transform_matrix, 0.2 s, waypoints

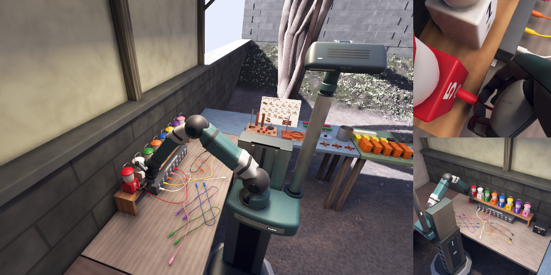R 113 -612 903, 60 -38 -70, -78 -7 -63, 0, tips 17 35 107, 19 54 109, 7 43 74. Base. Camera 727 42 1752, -80 -32 -51, -39 92 2
matrix: -0.184 -0.777 0.602 0.113 -0.923 -0.075 -0.378 -0.612 0.339 -0.625 -0.703 0.903; gripper: 0.000; thumb: 0.017 0.035 0.107; index: 0.019 0.054 0.109; middle: 0.007 0.043 0.074
base: 0.000 0.000 0.000

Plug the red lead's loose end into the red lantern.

matrix: -0.183 -0.777 0.603 0.115 -0.921 -0.078 -0.381 -0.622 0.343 -0.625 -0.701 0.906; thumb: 0.019 0.050 0.098; index: 0.022 0.039 0.099; middle: 0.007 0.043 0.071
